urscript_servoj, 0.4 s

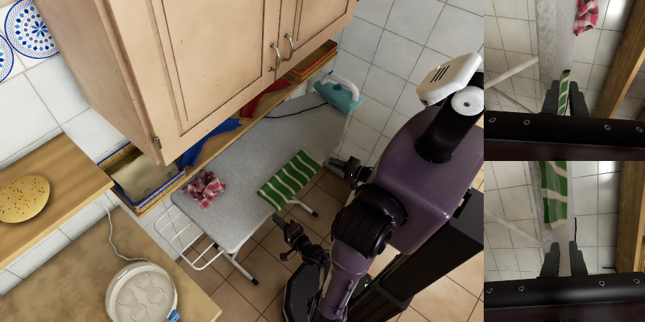R joints -19 40 -54 77 59 18 -38, 360 -286 903, 98 10 -17, 17 -1 99, 14. L joints -11 24 -67 76 59 12 -54, 371 98 904, 97 -19 -17, 17 -1 98, 14. Torso joints 944. Base. Camera 51 623 2140, 40 -42 -81, -74 -67 -2
servoj([-0.3337, 0.7058, -0.9475, 1.3382, 1.0293, 0.3120, -0.6593]) # right
rq_move(223) # right
servoj([-0.1861, 0.4254, -1.1623, 1.3251, 1.0277, 0.2169, -0.9506]) # left
rq_move(223) # left
set_torso([0.944])
set_base([0.000, 0.000, 0.0000])

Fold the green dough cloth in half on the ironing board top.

servoj([-0.3570, 0.6984, -0.9526, 1.3426, 1.0519, 0.3243, -0.6666]) # right
servoj([-0.2055, 0.4410, -1.1625, 1.3315, 1.0400, 0.2319, -0.9408]) # left
set_base([0.000, 0.000, 0.0001])
